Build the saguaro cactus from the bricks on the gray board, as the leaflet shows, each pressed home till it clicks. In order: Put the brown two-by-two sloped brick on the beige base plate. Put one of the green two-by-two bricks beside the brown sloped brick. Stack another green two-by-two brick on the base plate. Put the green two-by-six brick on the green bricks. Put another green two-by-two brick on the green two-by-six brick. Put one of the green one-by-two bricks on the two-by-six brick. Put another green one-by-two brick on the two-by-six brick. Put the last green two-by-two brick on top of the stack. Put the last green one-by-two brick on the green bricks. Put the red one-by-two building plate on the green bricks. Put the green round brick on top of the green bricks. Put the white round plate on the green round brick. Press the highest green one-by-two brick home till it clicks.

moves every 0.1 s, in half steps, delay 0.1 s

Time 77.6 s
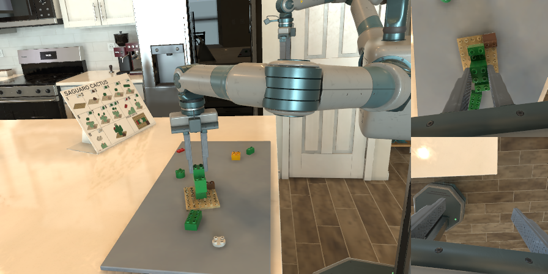C520 R590567657500600500536500593128e674491671 L488607474501600500599500512030e539535407

hold
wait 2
L502494500
L502480500
L504462503500498500500
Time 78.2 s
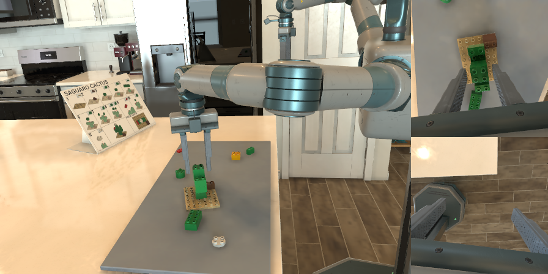C520 R590566657500600500536500593128e674491671 L488607474500600500599500512049e539535406

L515446522500496500500
L530440549500492500500e489466526
L548456578500484500500e479464541
L561480601498478500500e471464554
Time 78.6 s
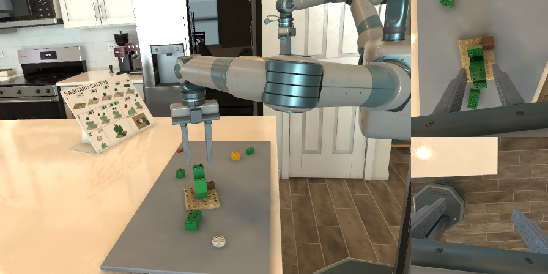C520 R590566657500600500536500593128e674491671 L490599479500600500599500515049e538530409

L567504614500472500500e462470567
L570518618500470500500e459476574
L570524618502470500500e458480580
L570528618502470500500e457484586
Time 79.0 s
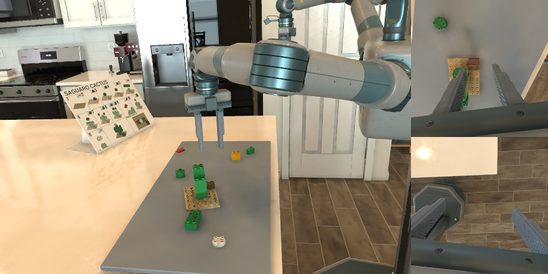C520 R590567657500600500536500593128e674491671 L501600497500600499595500530049e532525421

L569532616502470500500e456486596
L569534616502470500500e457490602
L569536616502470500500e459490606
L569538616502470500500e462494612
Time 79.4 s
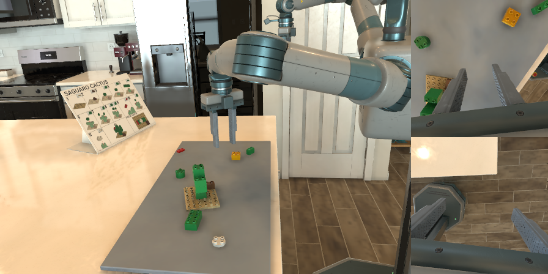C520 R590567657500600500536500593128e674491671 L512605517500600499589501546049e525523437

L569540614502470500500e467496617
L567542612502470500500e469504621
L564542607502470500500e475506620
L559540599502472500500e481508615
